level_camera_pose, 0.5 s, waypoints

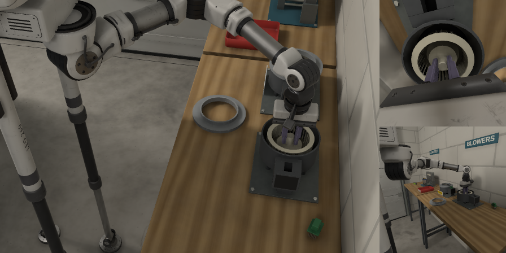R 269 951 922, 0 100 0, -99 0 16, 21. Base. Camera 1035, -1 70 72, 100 1 0
R567738480500600500401500516021 B500500500

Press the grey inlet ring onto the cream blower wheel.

R567735481500600500401500516035
